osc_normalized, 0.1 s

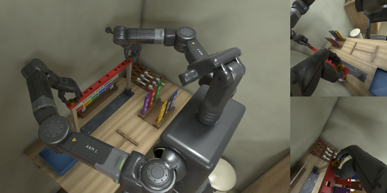R 543 -351 313, -1 0 -100, -6 -100 0, 20, tips 15 28 124, 24 65 125, 6 62 125, -10 43 56, -22 42 51. L 542 80 315, 0 -1 -100, 55 83 0, 21, tips 14 -28 124, 24 -64 125, 6 -64 125, -10 -43 56, -22 -42 51. Base. Camera -45 472 1127, 32 -59 -74, -80 -59 11

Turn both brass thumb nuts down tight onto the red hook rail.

[0.006, -0.003, -0.001, 0.001, 0.001, 0.007, 0.89, -0.007, -0.025, 0.009, 0.003, 0.020, 0.003, 0.000, 0.000, 0.000, 0.000, 0.000, 0.000, 0.000, 0.000, 0.000, 0.004, 0.001, -0.002, 0.006, -0.001, 0.007, 0.87, -0.003, 0.028, 0.007, 0.006, -0.014, 0.003, 0.002, -0.014, 0.004, 0.000, 0.000, 0.000, 0.000, 0.000, 0.000, 0.000, 0.000, 0.000]
